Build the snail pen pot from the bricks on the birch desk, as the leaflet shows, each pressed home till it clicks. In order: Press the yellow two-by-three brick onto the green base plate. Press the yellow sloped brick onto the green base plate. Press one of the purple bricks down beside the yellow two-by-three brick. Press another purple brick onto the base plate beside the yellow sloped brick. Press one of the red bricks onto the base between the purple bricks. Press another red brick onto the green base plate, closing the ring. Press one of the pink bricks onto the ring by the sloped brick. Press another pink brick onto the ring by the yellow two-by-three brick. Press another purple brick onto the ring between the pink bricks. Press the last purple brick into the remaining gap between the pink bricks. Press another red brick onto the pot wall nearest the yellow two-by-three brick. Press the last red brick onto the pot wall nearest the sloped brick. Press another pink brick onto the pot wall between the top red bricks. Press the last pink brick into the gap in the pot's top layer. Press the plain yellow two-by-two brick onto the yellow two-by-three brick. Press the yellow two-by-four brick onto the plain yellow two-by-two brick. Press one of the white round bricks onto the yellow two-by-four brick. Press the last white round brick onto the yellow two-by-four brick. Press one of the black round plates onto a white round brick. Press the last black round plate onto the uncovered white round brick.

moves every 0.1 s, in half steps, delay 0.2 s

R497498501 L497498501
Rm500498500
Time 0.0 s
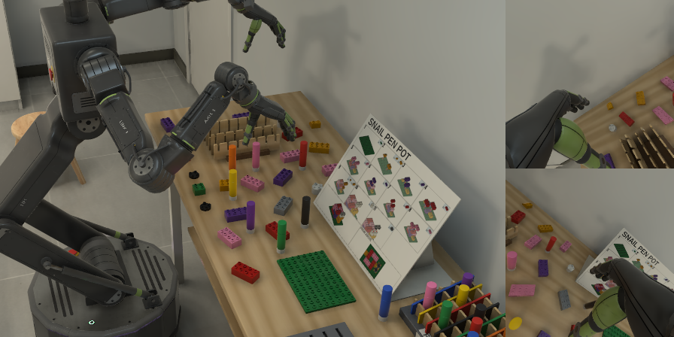C533 R513725643499600500593500537096t515488623i521606624m504606625r487607622l472604602e444722597 L512702739500600501407500463096t515512623i521394624m504394625r487393622l472396602e440678786

Ri498500500m500481499r500489501l500498501
Ri496500500m500456485r500458494l502476507
Ri495500500m502445462r502437467l506446496
Rm502459456r503450448l507439468
Ri498500500m502483469l505462455
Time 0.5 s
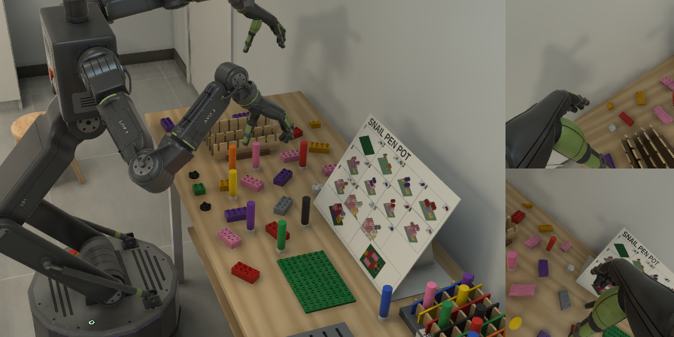C533 R513725643499600500593501537085t515488623i518605624m504572617r487577620l473589608e444722597 L512702739500600501407500463096t515512623i521394624m504394625r487393622l472396602e440678786

Rl501489465
Rm500499494l500500486
Rt500501500i500499500m500500496r500500495l500501494
R490500517500496500500t500512501i500489501 L494508513
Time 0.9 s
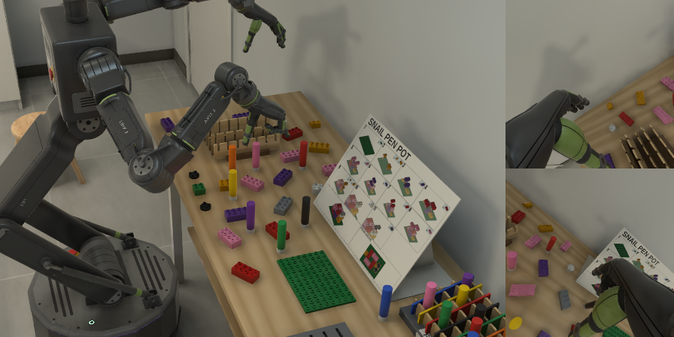C533 R513725643499600500593501537072t515488623i515605624m506544578r490540571l478538564e444722597 L512702739500600501407500463096t515512623i521394624m504394625r487393622l472396602e440678786

R475506544500492500500t500514501i500488501 L489522528
R459514574500486500500t500515501i500485501 L485540548
R448522599500482500500t500513500i500486500 L479556565
R442524612500478500500t500506500i500493500m500500499l500500499 L477564573
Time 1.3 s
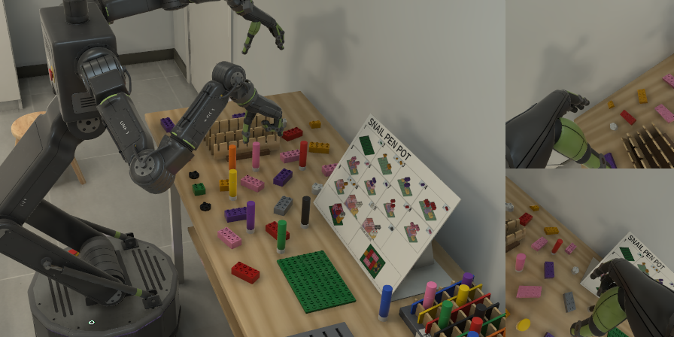C533 R509727649499600500591501541054t515500624i516594625m506544575r490540566l478539560e444723597 L511706743500600501407501463096t515512623i521394624m504394625r487393622l472396602e439680789

R440524616501478498500t501520499i501481499m500500497r500501498l501500498 L477566573
R439526613501478498500t500507500i500493500m500500499r500500499l501500500e537528548 L478564571
R439526613500478500500t501520497i501480497m500500498r500501498l500501498e544538562 L479564570e461536557
R439526613502478501500t499494500i499508500m500500502r500500501l500500501e545540574 L478560567e459532551
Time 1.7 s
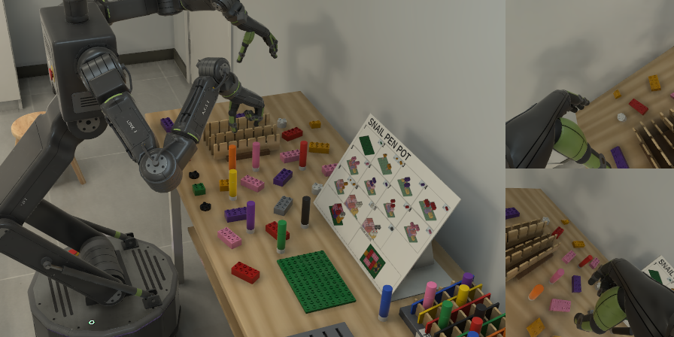C533 R497733673500600500584500555028t516516624i516576625m506544573r490540565l479539559e448725602 L507720758500600501407500463096t515512623i521394624m504394625r487393622l472396602e433690803

R439526613502478501500e543540584 L481552560e463530542
R439526613500478500500e541540594 L485542548e468524531
R440524611500478500500 L488530536
R440526611500478500500 L490518522
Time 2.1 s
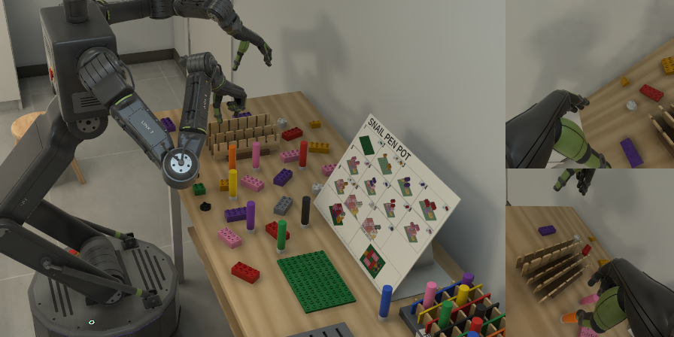C533 R484739698500600500573500568032t515515624i515580625m506544574r490540566l479539559e458734618 L503733772500600501407500464096t515512623i521394624m504394625r487393622l472396602e424698815

R440528611500478500500
R441536609500478500500
R442544608501478498500
R443550604503478499500
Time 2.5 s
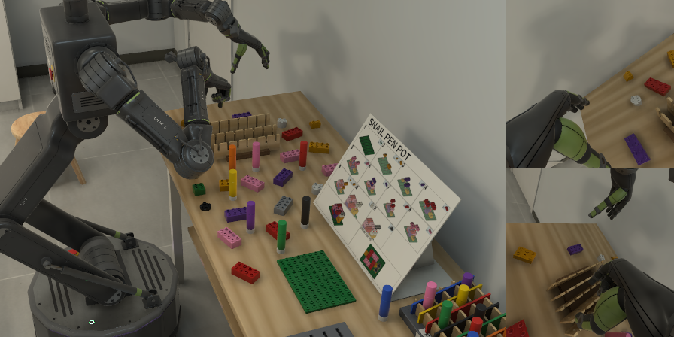C533 R471745722500600499561501580035t515513624i515582625m506544575r490540566l479539560e465741640 L502737776500600500407500464096t515512623i521394624m504394625r487393622l472396602e421700818

R445554600502480501500
R448552593500482500500
R454546585501484498500
R466540564503486499500
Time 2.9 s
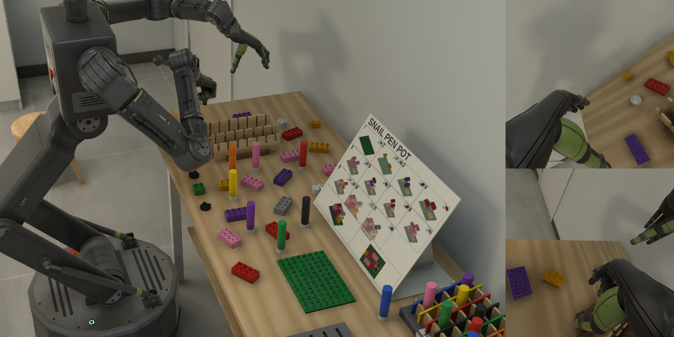C533 R459756746500600499547501588035t515513624i515582625m506544575r490540566l479539560e462747659 L502737776500600501407500464096t515512623i521394624m504394625r487393622l472396602e421700818

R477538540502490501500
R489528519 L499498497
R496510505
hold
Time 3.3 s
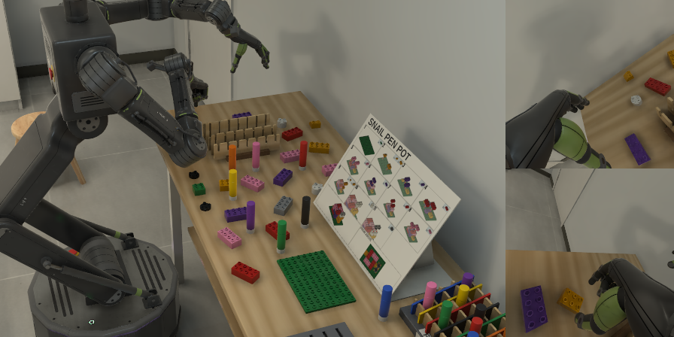C533 R452765758500600499539501592035t515513624i515582625m506544575r490540566l479539560e458751669 L502737776500600500407500464096t515512623i521394624m504394625r487393622l472396602e421700818

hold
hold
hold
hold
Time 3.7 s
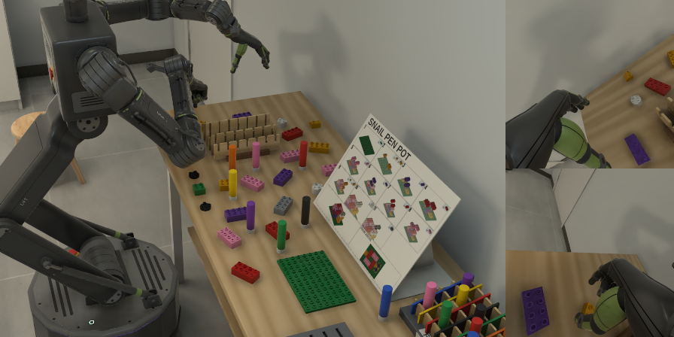C533 R452766759500600500539500592035t515513624i515582625m506544575r490540566l479539560e457751669 L502737776500600500407500464096t515512623i521394624m504394625r487393622l472396602e421700818

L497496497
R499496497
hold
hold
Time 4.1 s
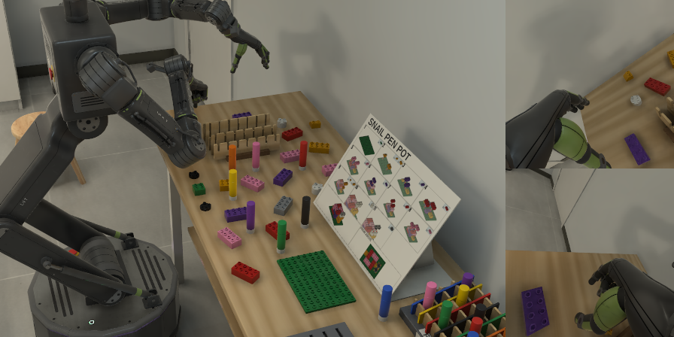C533 R452766759500600500539500592035t515513624i515582625m506544575r490540566l479539560e457751669 L502737776500600500407500464096t515512623i521394624m504394625r487393622l472396602e421700818

R502498496t500502500i500499500 L497496501
R521496488t500506500i500496500 L493498519
R543492478500502500500t501519498i501483498m500500498r500500498l500500498 L488498541
R560490470500504500500t500504500i500495500m500500499r499500500l500500499 L482500564497500501500
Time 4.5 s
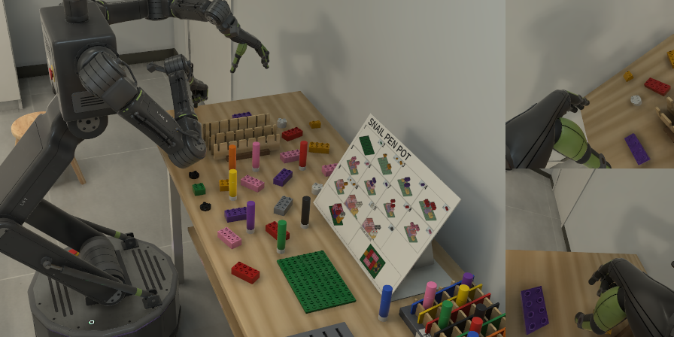C533 R453766758500600500539500592034t515513624i515581625m506544575r490540566l479539560e457751669 L501736777500600500407500464096t515512623i521394624m504394625r487393622l472396602e421700818

R568492467502504501500t502517497i502483497m500500498r500500498l500500498 L476500577
R556502473502504501500t500492501i500506501m500500501r500500501l500500501 L476498577
R538508480i499506501 L480498568e458496529
R517508488 L484498550e468494521
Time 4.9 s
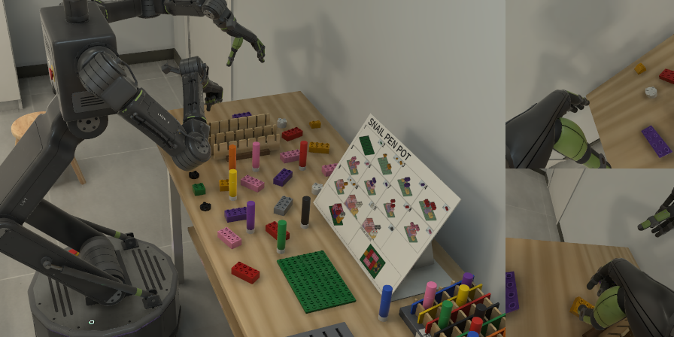C533 R466764752500600500541500591012t516528623i516566624m506544573r490540565l479539558e461748662 L498737792500600499407499464096t515512623i521394624m504394625r487393622l472396602e413701825

R504502495 L489498534e478494514
Rt500499500 L494498517e488498508
Le497504501
hold
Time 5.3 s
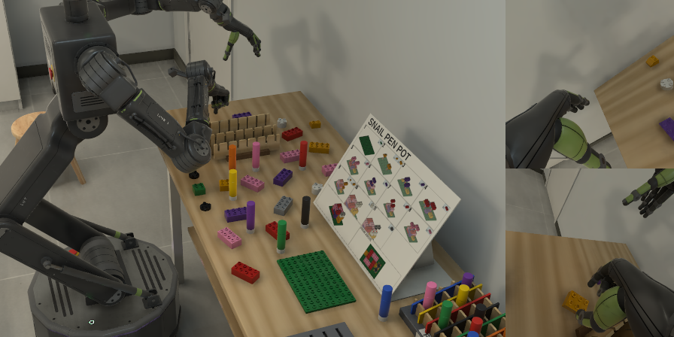C533 R470766750500600500542500591027t515517624i515576625m506544574r490540566l478539559e461748658 L495737802500600499407499464096t515512623i521394624m504394625r487393622l472396602e405700830

L499498497
R496502498
R492520498501500498500
R490540498501502498500
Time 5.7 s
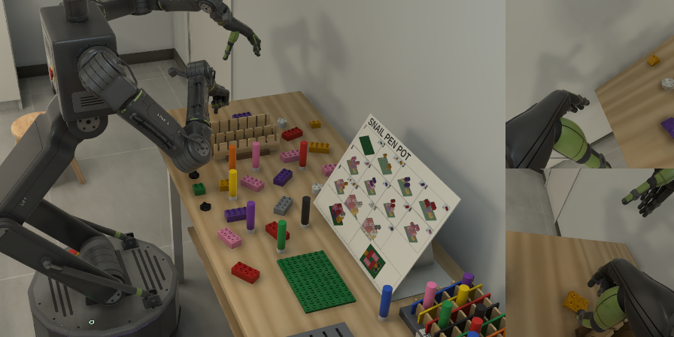C533 R470766751500600500542500591027t515517624i515576625m506544574r490540566l478539559e462748658 L495737802500600499407499464096t515512623i521394624m504394625r487393622l472396602e404701830

R493544497
R497536497
R499520497
hold
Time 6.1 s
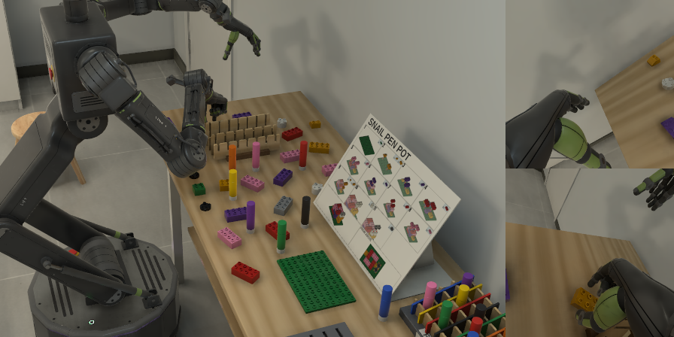C533 R468774750500600500543500590027t515517624i515576625m506544574r490540566l478539559e458751656 L495737802500600499407499464096t515512623i521394624m504394625r487393622l472396602e404701830

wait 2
Rt500505500i500495500
R500498500500498500500
Rt500505500i500495500
Rt500504500i500495500
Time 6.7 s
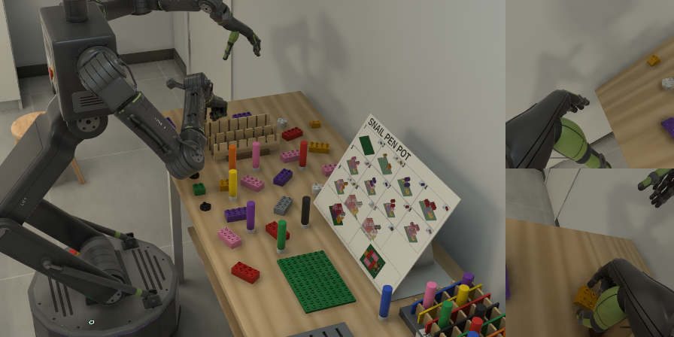C533 R468776750500600500543499590024t515520624i515574625m506544574r490540566l478539559e457752655 L495737802500600499407499464096t515512623i521394624m504394625r487393622l472396602e405701830

Rt500504500i500495500
Rt500504500i500495500
Rt499500500i500499500
Rt500504499i500495499r500500499
R499498497t501509498i501491498m500500497r500500497l501501498
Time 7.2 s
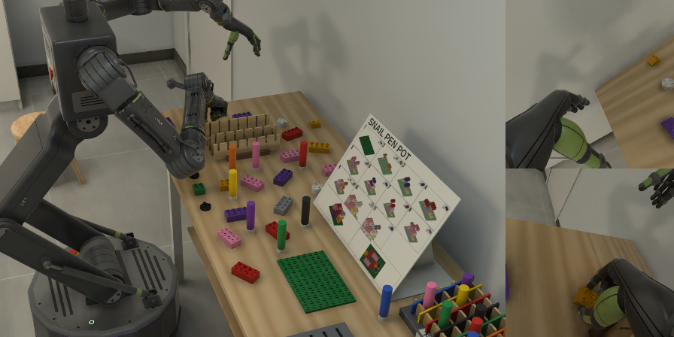C533 R468776751500600500542500591017t515524625i515569626m506544574r490540566l478539559e458751656 L495737802500600499407499464096t515512623i521394624m504394625r487393622l472396602e405701830

Rt501512497i501488497
R499494497m500500497r500500497l501500497
R499474497t501512498i502488497m500500497r500500497l500500498
R502448496m500500497r500500497l500500498
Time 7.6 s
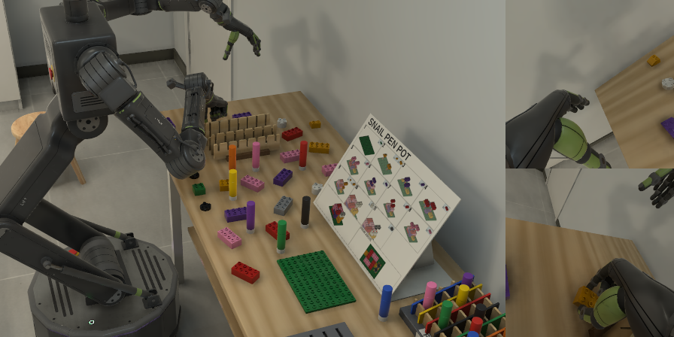C533 R468776751500600500542500591015t515525624i515567626m506544572r490540564l479540558e458751655 L495737802500600499407499464096t515512623i521394624m504394625r487393622l472396602e405701830

R510424492m500500497r500500497l500500498
R518408484m500500497r500500497l500501498
R523402480499500502500
R524404476m500500497r500501498l500501498
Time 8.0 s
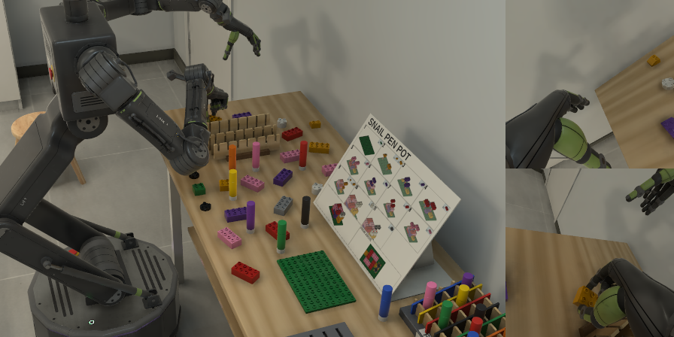C533 R470766750501600500542499591015t515526625i516567626m506544568r490540560l479540555e461748657 L495737802500600499407499464096t515512623i521394624m504394625r487393622l472396602e405701830

R534408469
R543418460m500500497r500501498l500501498
R547440455
R550460455
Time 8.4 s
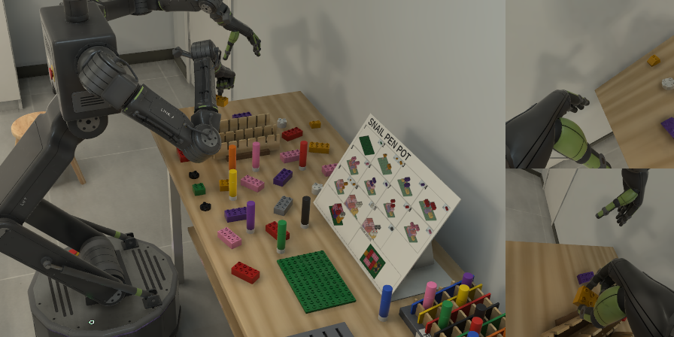C533 R476746745500600500542500591015t515526625i516567626m506544565r490541558l478541553e469739659 L495737802500600499407499464096t515512623i521394624m504394625r487393622l472396602e405701830

R542480462m500501499r499502499l500500499
R530494472
R516500485
R505498494
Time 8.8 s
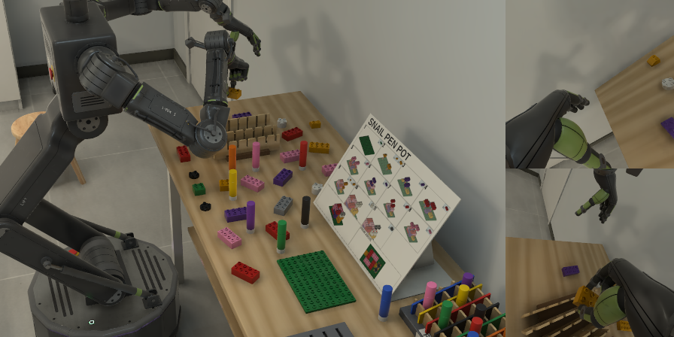C533 R486736736500600500542500591015t515526625i516567626m506544563r490542556l478542551e473733653 L495737802500600499407499464096t515512623i521394624m504394625r487393622l472396602e404701830

hold
hold
hold
hold
R496498498
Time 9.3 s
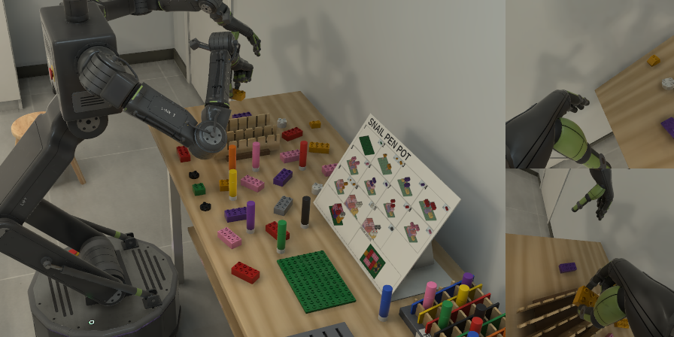C533 R488736734500600500542500591015t515526625i516567626m506545562r490543556l478542551e473733651 L495737802500600499407499464096t515512623i521394624m504394625r487393622l472396602e404701830

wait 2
R498500499
hold
R498498499
B501497496
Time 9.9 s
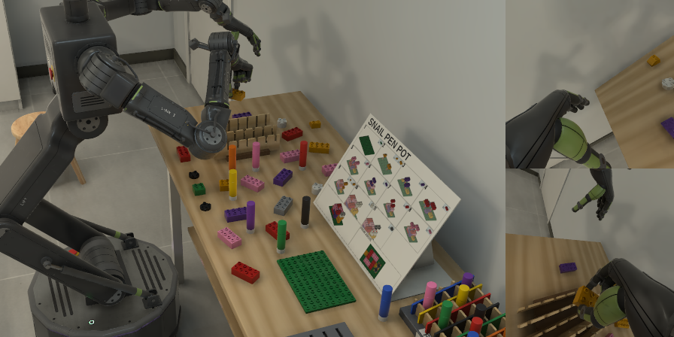C533 R488737734500600500542500591015t515526625i516567626m506545562r490543556l478542551e473733651 L495737802500600499407499464096t515512623i521394624m504394625r487393622l472396602e404700830

B504488485
B507475470
B510462455
B512452443
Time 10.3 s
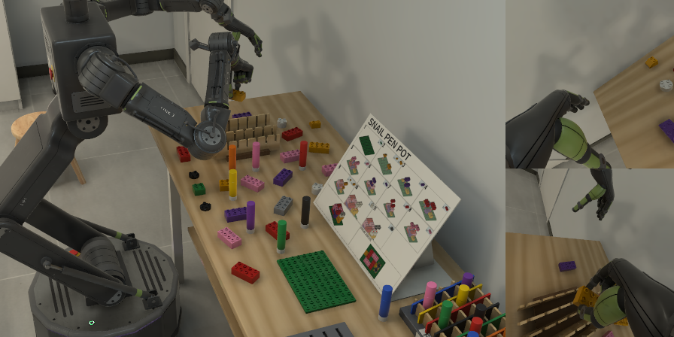C533 R489736731500600499543501590015t515526625i516567626m506545562r490543556l478542551e473733648 L497737799500600499406500465096t515512623i521394624m504394625r487393622l472396602e408701828

Rt502512497i501488497 B513445436
B514442432
R492496503500500500500 B514443432
R494496504 B513448437
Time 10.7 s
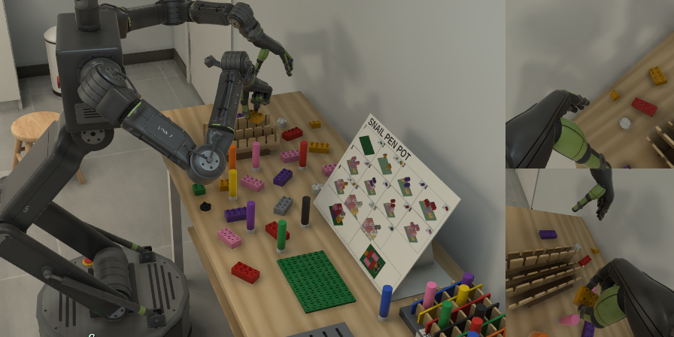C533 R504737694500600500558500582015t515526625i516567626m506545562r490543556l478542551e474733615 L523737759499600499402499481096t515512623i521394624m504394625r487393622l472396602e440700804

B511455446
B509464457
B506476472
B503490488
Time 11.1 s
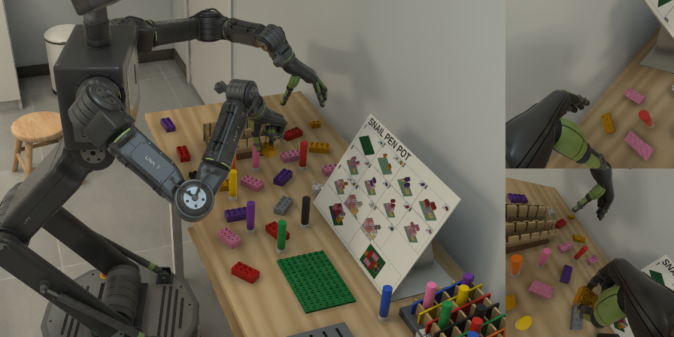C533 R512737650499600500572500569015t516526625i515567626m506545562r490543556l478542551e468733579 L544737711499600500400499500096t515512623i521394624m504394625r487393622l472396602e470700771

hold
hold
hold
hold
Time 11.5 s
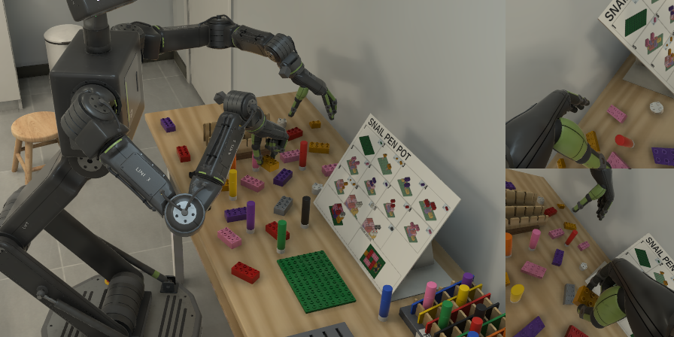C533 R512737638499600500576500565015t516526625i515567626m506545562r490543556l478542551e465733569 L547737697499600500400499506096t515512623i521394624m504394625r487393622l472396602e476700761

hold
hold
hold
hold
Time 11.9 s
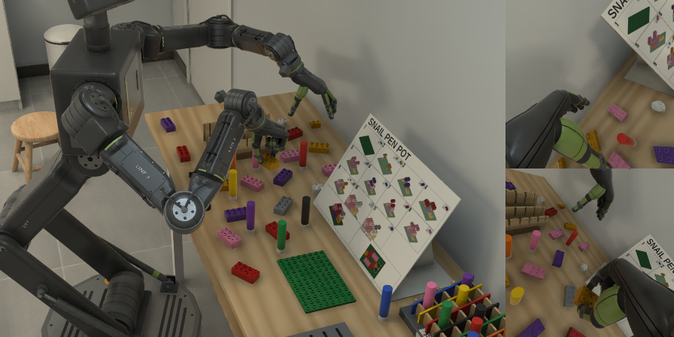C533 R513737638499600500576501565015t516526625i515567626m506545562r490543556l478542551e465733569 L547737698499600500400499505096t515512623i521394624m504394625r487393622l472396602e477701761

R507496479499504502500
R519494454499510502500
R531504428498514504500t500511497
R539516415497516503500
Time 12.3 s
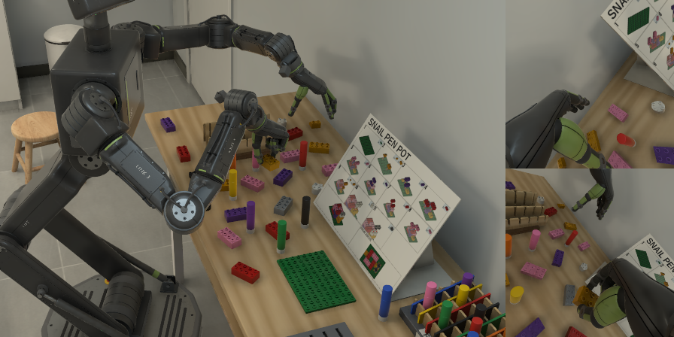C533 R514737637499600499577501564015t516526625i515567626m506545562r490543556l478542551e465732568 L547737698499600500400499505096t515512623i521394624m504394625r487393622l472396602e477700761

R543520407497518503500
R542520405496520505500
R541520406496520505500
R543522407498518504500
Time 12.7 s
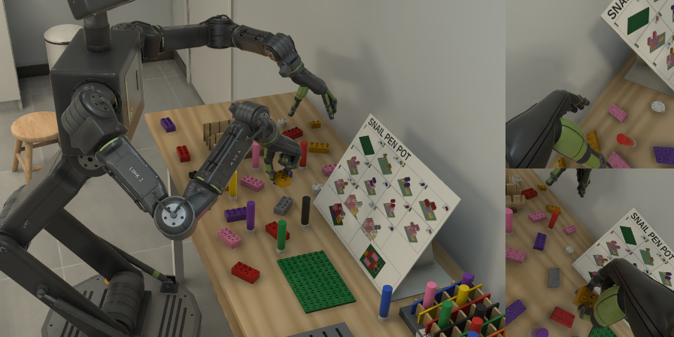C533 R522739619496600498584504555015t516526624i515567626m506545562r490543556l478542551e460731561 L547737698499600500400499505096t515512623i521394624m504394625r487393622l472396602e477700761

R541528411498518504500
R537536416497518503500
R530558430497514503500
R522576446497510503500
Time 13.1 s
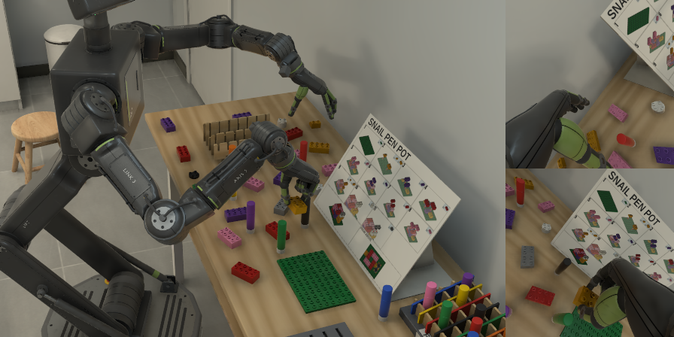C533 R532745599492600497590509542015t516526624i515567626m506545562r490543556l478542551e457729555 L547737697499600500400499505096t515512623i521394624m504394625r487393622l472396602e477701761

R516580461497508501500
R512572470498506499500
R506556483498504499500
R501540494500502500500
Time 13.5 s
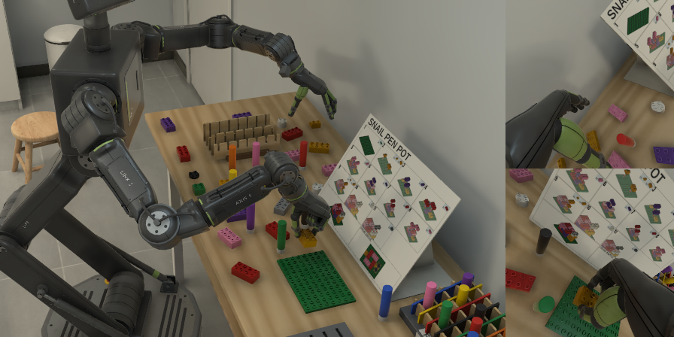C533 R537760586489599496593512534015t515526624i515567626m506545562r490543556l478542551e453732554 L547737697499600500400499505096t515512623i521394624m504394625r487393622l472396602e477701761

R501520498
hold
hold
hold
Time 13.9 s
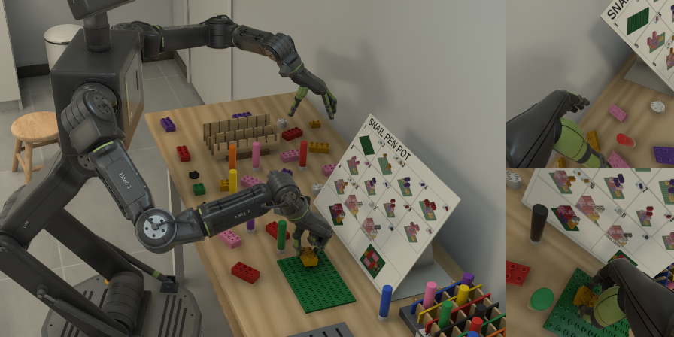C533 R539770584488599497594512532015t515526624i515567626m506545562r490543556l478542551e451735555 L547737697499600500400499505096t515512623i521394624m504394625r487393622l472396602e477700761

hold
hold
R497496501
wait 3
R499508506498498499500
R499518511496496498500
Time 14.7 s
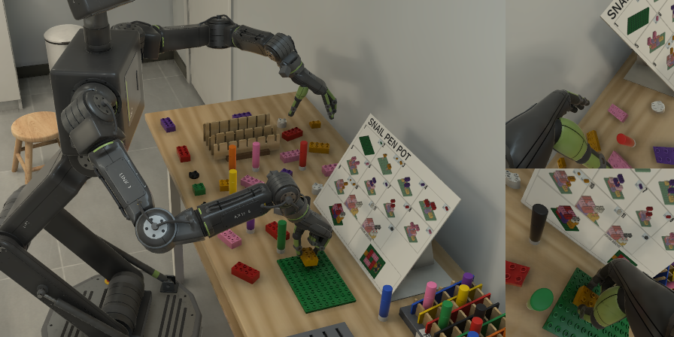C533 R539770584488599496594512532015t515526624i515567626m506545562r490543556l478542551e451735555 L547737697499600500400499505096t515512623i521394624m504394625r487393622l472396602e477700761

R498518508
R497512503
R489506499501500498500
R486502498503500495500
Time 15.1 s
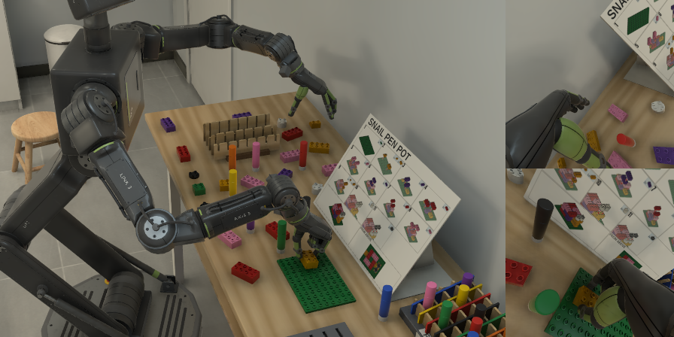C533 R539773585489599495593512534015t515526624i515567626m506545562r490543556l478542551e451736556 L547737697499600500400499505096t515512623i521394624m504394625r487393622l472396602e477700761

R486502496504500486500
R491502496507500479500
R496502498505500485500
R500500500
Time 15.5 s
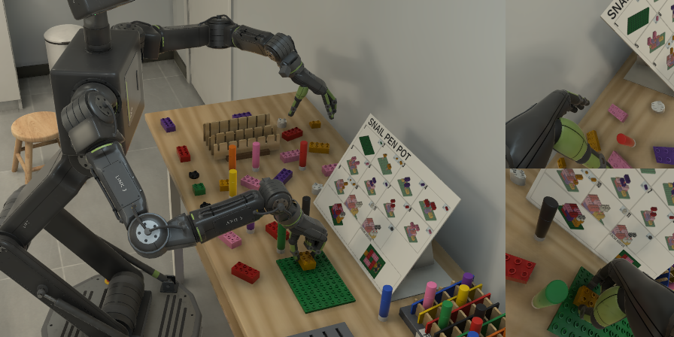C533 R537774585497600497594504534015t515526624i515567625m506545562r490543556l478542551e447737554 L547737698499600500400499505096t515512623i521394624m504394625r487393622l472396602e477700761

hold
hold
hold
hold
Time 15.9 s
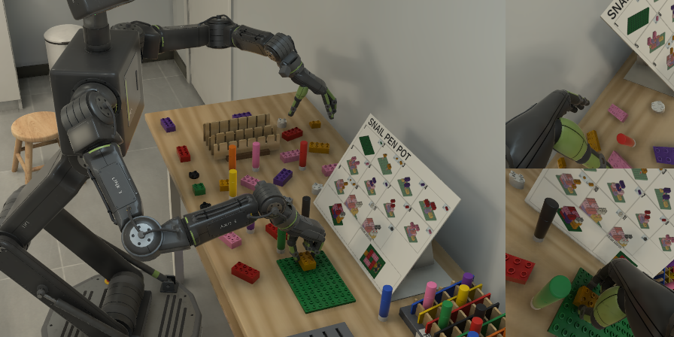C533 R537774585501600499594499534015t515525624i515567625m506545562r490543556l478542551e444739553 L547737698499600500400499505096t515512623i521394624m504394625r487393622l472396602e477701761

R499498502t500506499i501494499
R499496502t500499500i500499500
R499492502t500498500i500502500
R500486500t500496500i500504500
R502472501t500494500i500508500m500499503r500499502l500499501
R508462502t500494500m500499506r501497503l501497503
R532472502502502501500t500497500i500504500r500498506l501498505
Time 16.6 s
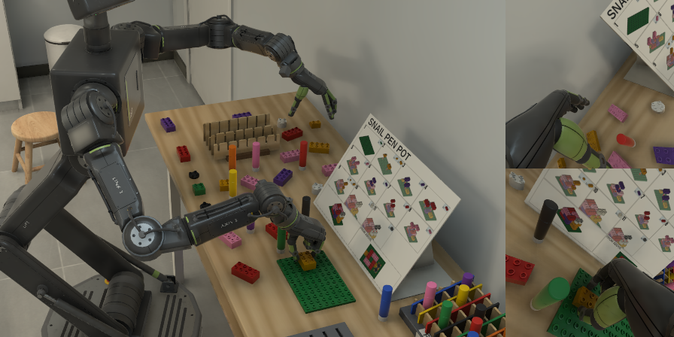C533 R537773585501600499594500534019t515522624i515569626m506545562r490543556l478542551e444738553 L547737697499600500400499505096t515512623i521394624m504394625r487393622l472396602e477701761

R549492503m500500506r500499504
R534506502501500503500t500501500m500500506r500500503
R509514500m500500505r500500502l500501503
R496522498m500500503r500500502
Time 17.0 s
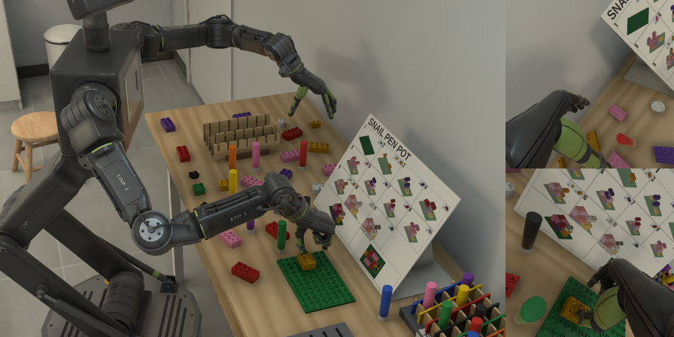C533 R544768585500600500594500533027t515518624i515576626m506544569r490540561l478539555e451736556 L547737697499600500400499505096t515512623i521394624m504394625r487393622l472396602e477700761

R496528498r500500502l500500502
R496530498r500500502l500500501
R496532498r500500502
Rt500498501r500500502l501500501
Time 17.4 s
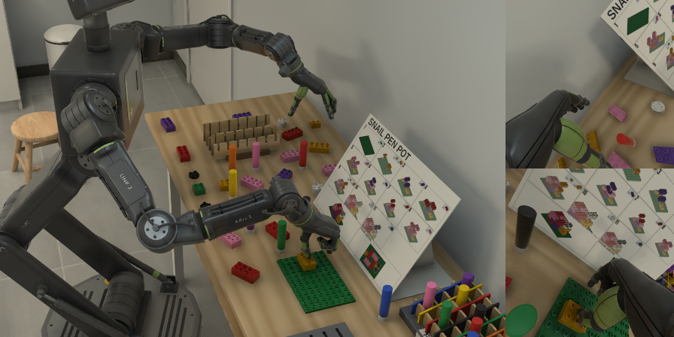C533 R546772585500600500594500533025t515520624i515576626m506544574r490540564l478540558e452737557 L547737697499600500400500505096t515512623i521394624m504394625r487393622l472396602e477700761

R496528498
R494510499
R494494499l500499500
R496482500t501500501
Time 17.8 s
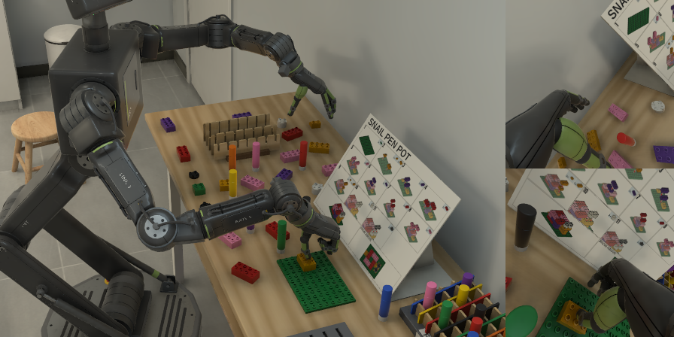C533 R546772585500600499594501533027t515517624i515576626m506544574r490540566l479540559e452737558 L547737698499600500400499505096t515512623i521394624m504394625r487393622l472396602e477701760

R496474500
R496478500
hold
hold
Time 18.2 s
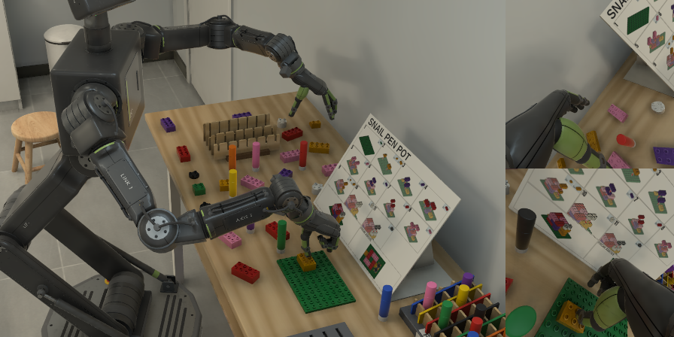C533 R545769585499600499594501533027t515518625i515576626m506544574r490540566l479539559e452736557 L547737697499600500400499505096t515512623i521394624m504394625r487393622l472396602e477701760

hold
hold
hold
R500498496501500498500
R503500488
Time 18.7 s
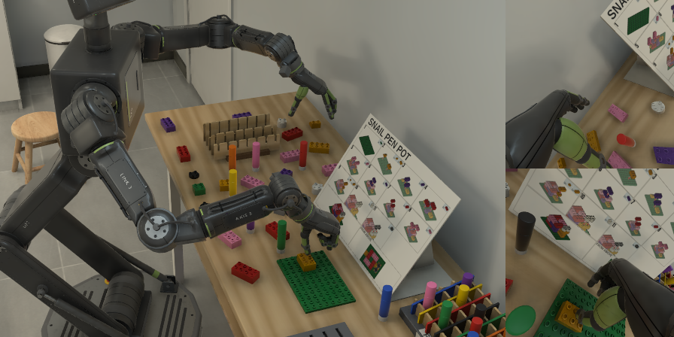C533 R545768585499600500594501533026t515518625i515576626m506544574r490540566l479539559e452736556 L547737697499600500400499505096t515512623i521394624m504394625r487393622l472396602e477700761

R502508490
R499514497
R497524501
R500530500
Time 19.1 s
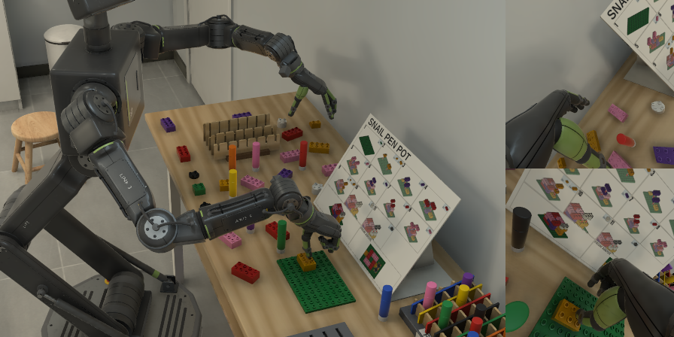C533 R546770583500600500594500533026t515518625i515576626m506544574r490540566l479539559e452736556 L547737697499600500400499505096t515512623i521394624m504394625r487393622l472396602e477700761

R498528499
R496536498t500502499
Rt500503500
R495532497t500504500
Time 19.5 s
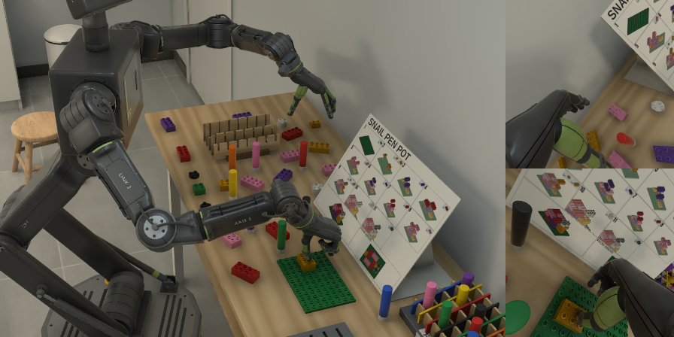C533 R546772583501600500594499533028t515516625i515576626m506544574r490540566l479539559e452736557 L547736698500600500400500505096t515512623i521394624m504394625r487393622l472396602e477700761

R495514497
R494496499t500505500
R496482500
R497474501
